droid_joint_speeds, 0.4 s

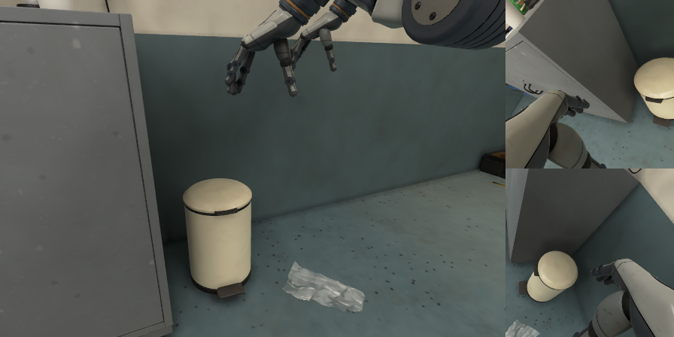R joints -46 39 25 139 34 -59 18, 284 -293 798, 0 0 -100, 100 0 0, 96, tips 15 -12 123, 21 106 124, 4 106 125, -13 107 122, -28 104 102. L joints -2 7 -49 121 -24 -89 45, 325 2 762, 0 0 -100, -100 0 0, 96, tips 15 12 123, 21 -106 124, 4 -106 125, -13 -107 122, -28 -104 102. Torso joints 539. Camera 138 546 817, 33 -87 -36, -93 -36 1

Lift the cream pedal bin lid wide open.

[0.49, -0.12, -0.51, 0.06, -0.67, -0.30, 0.30, 0.19, 0.000, 0.030, 0.002, 0.000, -0.036, 0.003, 0.000, -0.030, 0.000, 0.000, -0.030, 0.000, 0.000, -0.022, 0.012, 0.05, 0.21, 0.13, 0.01, 0.29, 0.14, 0.03, 0.00, 0.000, 0.000, 0.000, 0.000, 0.000, 0.000, 0.000, 0.000, 0.000, 0.000, 0.000, 0.000, 0.000, 0.000, 0.000, 0.001]
